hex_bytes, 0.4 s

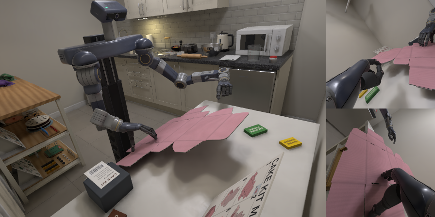R -148 527 703, 39 86 -32, 89 -27 36, 96, tips 14 -13 122, 21 106 124, 4 106 125, -13 107 122, -28 104 102. L 268 447 910, -19 75 -63, 18 66 73, 0, tips 33 -78 95, 29 -109 121, 5 -41 64, -10 -38 58, -22 -37 54. Base. Camera 546, -5 45 89, 99 11 0

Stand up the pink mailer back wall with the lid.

8257EC7D66495237EC00081880880C80080080080080080080080080080080080074578C81997292D972FFF800800800800800800800800800800800800800800800800800800
